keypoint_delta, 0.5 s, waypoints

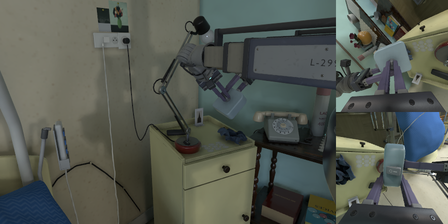R 235 206 892, -67 72 -18, -62 -67 -40, 40. L 214 194 841, 62 67 40, -75 66 6, 8. Camera 1243, -1 28 96, 100 2 0

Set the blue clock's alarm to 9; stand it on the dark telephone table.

R500499500493494495506507503 L500499500478518503523478499
